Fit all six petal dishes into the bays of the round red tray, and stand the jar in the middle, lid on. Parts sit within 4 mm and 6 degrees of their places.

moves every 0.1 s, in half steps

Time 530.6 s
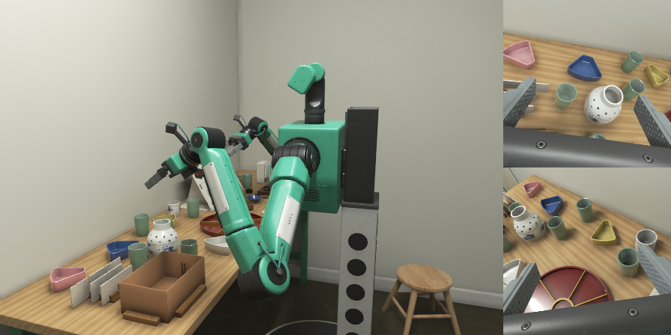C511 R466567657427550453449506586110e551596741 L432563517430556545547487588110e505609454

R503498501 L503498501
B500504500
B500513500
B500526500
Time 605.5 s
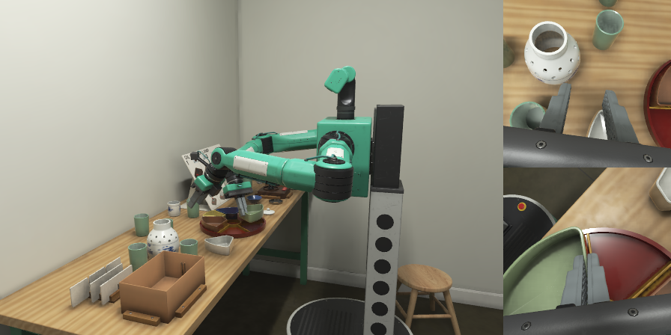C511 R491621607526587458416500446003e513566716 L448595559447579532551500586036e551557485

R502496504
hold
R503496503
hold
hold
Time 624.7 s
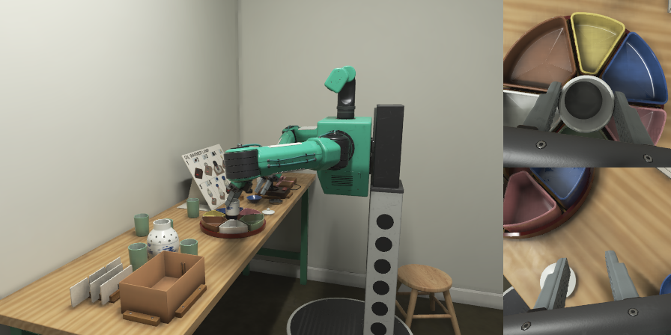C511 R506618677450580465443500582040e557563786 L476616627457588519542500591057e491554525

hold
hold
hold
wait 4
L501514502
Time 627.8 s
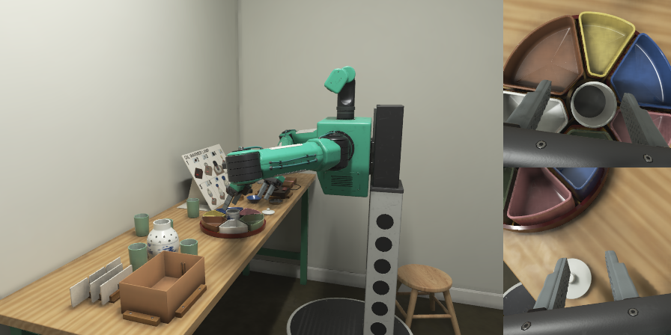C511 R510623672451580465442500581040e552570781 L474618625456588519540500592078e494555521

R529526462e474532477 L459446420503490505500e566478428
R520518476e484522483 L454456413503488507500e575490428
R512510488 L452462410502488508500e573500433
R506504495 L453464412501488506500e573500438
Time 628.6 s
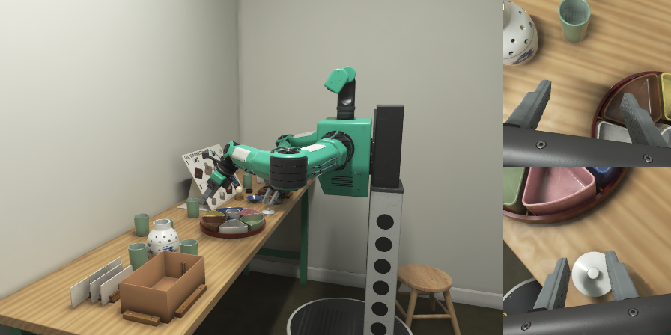C511 R515628665451580465442500581040e548575776 L453599586445583514524500597078e525553495

L468474435501492506500
L478480457502494504500
L489488476501496502500
L496494491
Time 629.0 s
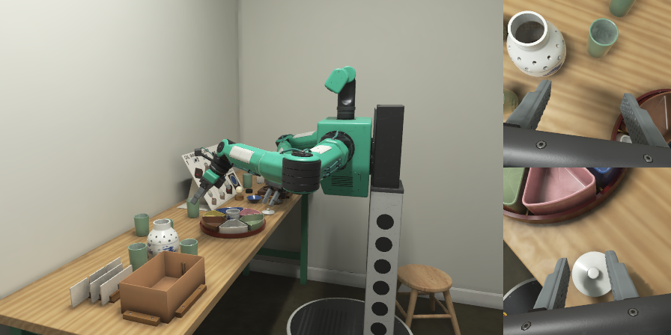C511 R515628665451580465442500582040e548575776 L448595575443581512519499598078e532554492

hold
hold
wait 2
L503498503
L504498505
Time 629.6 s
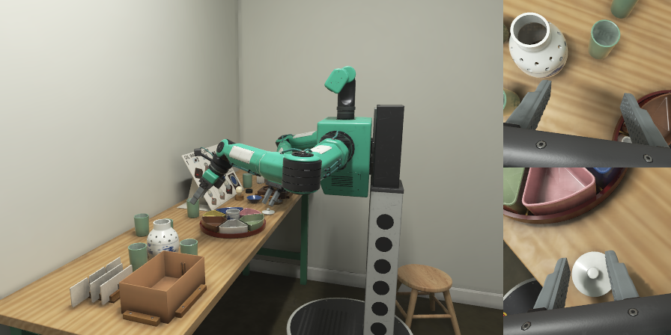C511 R515628665451580465442500581040e548575776 L448595575442581512519499598078e532554492

hold
hold
hold
R503514505498498501500
R504528509
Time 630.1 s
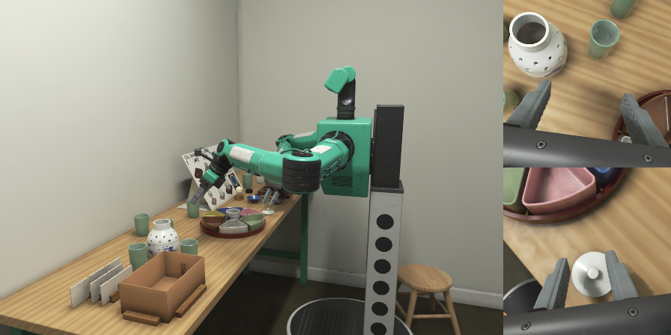C511 R515630665451580464442500581040e549576777 L448596575442581512519499598078e532554492

R504532509
R503526503
R503516501
hold
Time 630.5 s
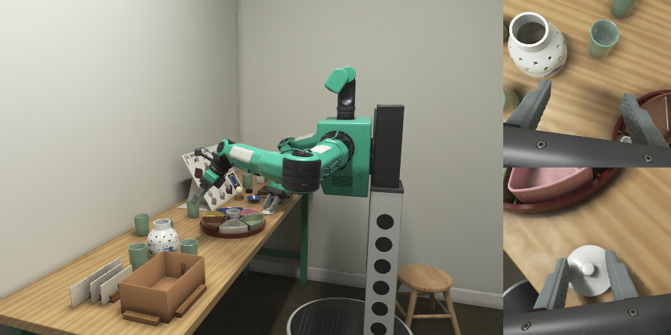C511 R515635666451579464441501581040e551580778 L448596575442581512519500598078e532554492

hold
R503498501500500500460
hold
hold
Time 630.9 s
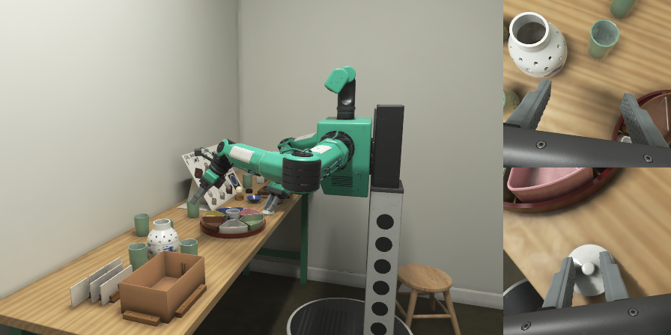C511 R515635666451579464441501581018e551580778 L448596575442581512519500598078e532554492

hold
hold
hold
R500486500
R497468499e488474499
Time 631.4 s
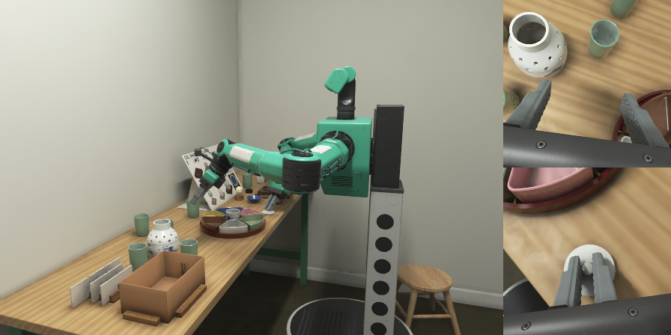C511 R515634666451579464441501581013e551580778 L448596575442581512519500598078e532554492

R486446484e470460487
R471434470500502500500e452454472
R454436453500504500500e438462451
R442444441501506502500e430466438
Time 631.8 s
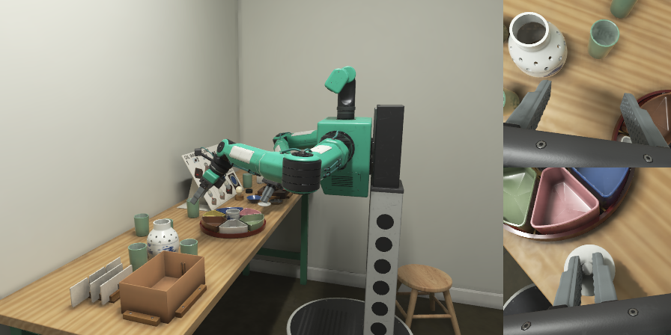C511 R509622660451580465442501582013e542571772 L448596575442581512519500598078e532554492

R437452434501506502500e431470431
R435460431498506501500e438476427
R435464431498506501500
R432468430499504503500
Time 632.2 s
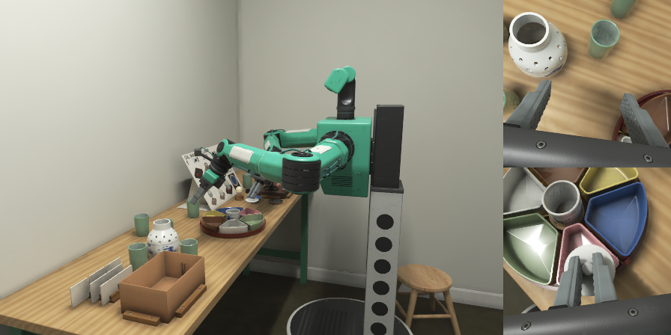C511 R495614645449580467446501584013e528566756 L448596575442581512519500598078e532554492

R431472431501504502500
R432480430500506500500e458486423
R440494437498506501500
R450508448499504503500
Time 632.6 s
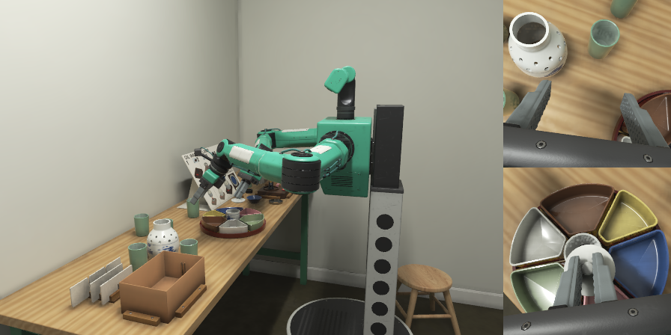C511 R481610629448580469449501586013e519564739 L448596575442581512519500598078e532554492

R471518471
R491522491
R503514501
hold
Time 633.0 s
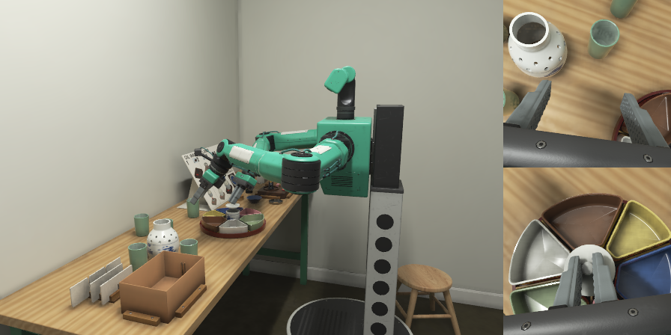C511 R477614625447579469450501587013e518567735 L448595575442581512519500598078e531554492

hold
hold
R503506501
R503514501
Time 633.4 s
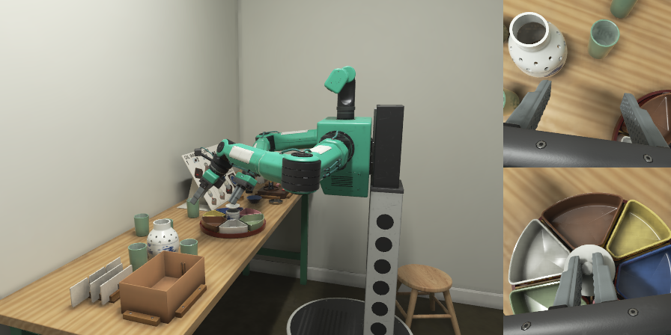C511 R477614625447579469450500587013e518567735 L448596575442581512519499598078e532554492

R503520501
R503520501
R503516501
R503512501
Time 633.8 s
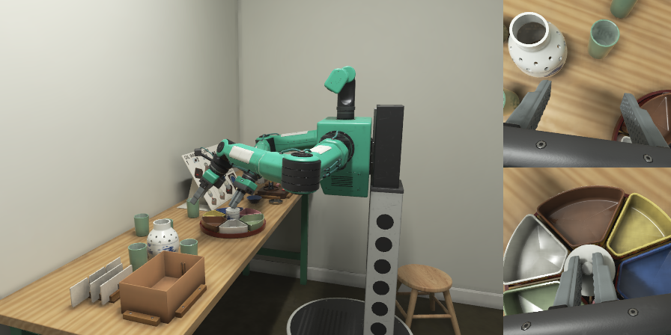C511 R477619625447579469450500587013e518570734 L448596575442581512519500598078e532554492

R503506501
R503500501499502498500
hold
R503500501500500500500
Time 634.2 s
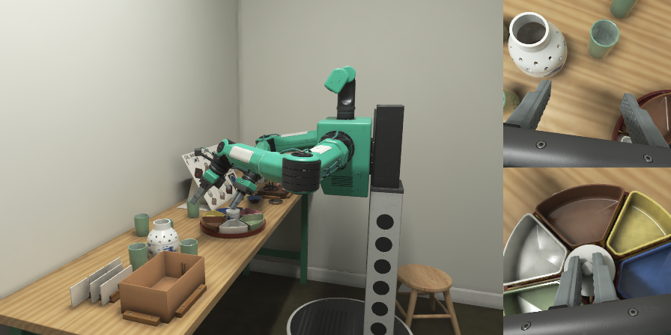C511 R477620625447579469451501587013e518570734 L448596575442581512519500598078e532554492

hold
R503500501500500500523
hold
hold
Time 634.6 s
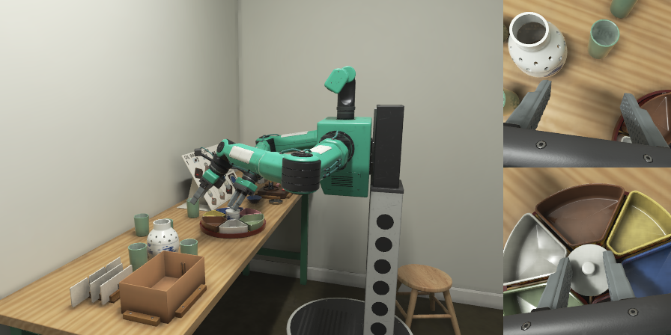C511 R477620625447579470451501587036e518571734 L448596575442581512519500598078e532554492

hold
R503496501
R503484501
R505466502
R525448506e499466512
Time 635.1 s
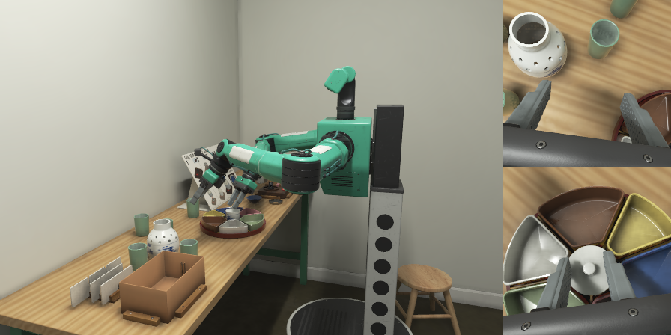C511 R477617625448579469451501587036e518569734 L448596575442581512519500598078e532554492

R549436511500500500534e500460515
R573438515e504464522
R588446519e506474522
R597454519e505476520
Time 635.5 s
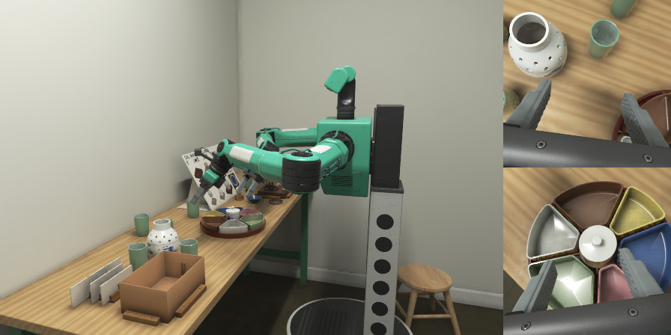C511 R488606628448579469450501587070e519561738 L448595575442581512519499598078e532554492

R598458521e504478514
R590462518e502480508
R578468517e500478504
R558476511499500498500
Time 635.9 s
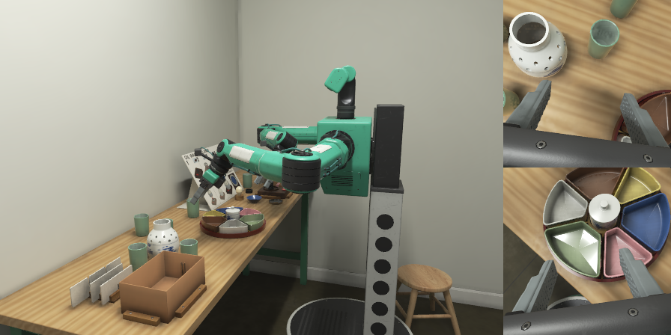C511 R508597632447579469450501587070e519556740 L448595575442581512519500598078e532554492

R536486507
R517492503
hold
hold
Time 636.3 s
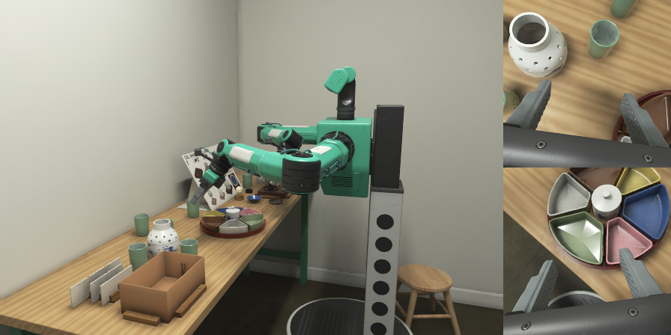C511 R514595634448580469450501587070e519555740 L448595575442581512519499598078e531554492

hold
hold
hold
hold
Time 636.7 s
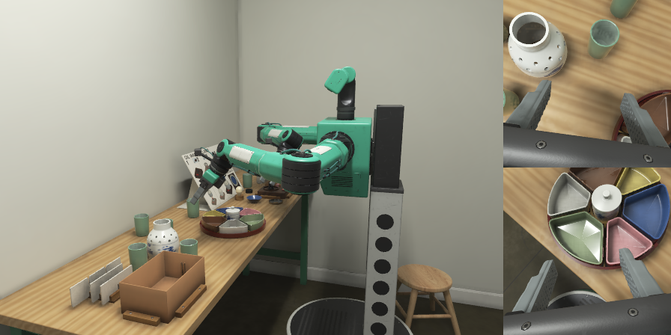C511 R514595634448580469450501587070e519555740 L448596575442581512519500598078e531554492

hold
hold
hold
hold
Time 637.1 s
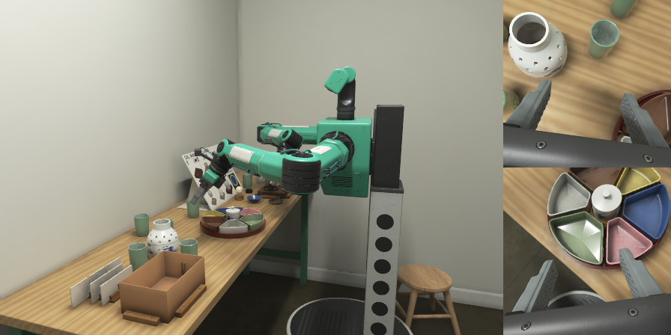C511 R514595634448580469450501587070e519555740 L448596575442581512519500598078e531554492

done
